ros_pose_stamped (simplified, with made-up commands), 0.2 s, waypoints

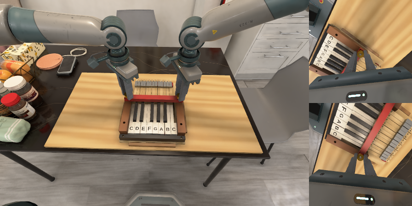R 545 -88 104, 0 1 -100, 94 34 0, 25. L 545 131 103, 1 -1 -100, 71 71 0, 26. Base. Head 2 51. Camera 132 3 565, 62 2 -78, 4 -100 0
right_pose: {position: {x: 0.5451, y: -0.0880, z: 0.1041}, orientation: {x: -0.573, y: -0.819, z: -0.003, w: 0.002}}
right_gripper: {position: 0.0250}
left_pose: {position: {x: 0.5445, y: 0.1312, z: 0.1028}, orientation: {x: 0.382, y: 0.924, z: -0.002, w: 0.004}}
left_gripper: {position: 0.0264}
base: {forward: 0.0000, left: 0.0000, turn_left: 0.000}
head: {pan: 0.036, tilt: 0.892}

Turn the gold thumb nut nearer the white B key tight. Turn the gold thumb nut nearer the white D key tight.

right_pose: {position: {x: 0.5452, y: -0.0879, z: 0.1052}, orientation: {x: -0.434, y: -0.901, z: -0.002, w: 0.002}}
right_gripper: {position: 0.0400}
left_pose: {position: {x: 0.5436, y: 0.1312, z: 0.1049}, orientation: {x: 0.228, y: 0.974, z: -0.002, w: 0.004}}
left_gripper: {position: 0.0414}
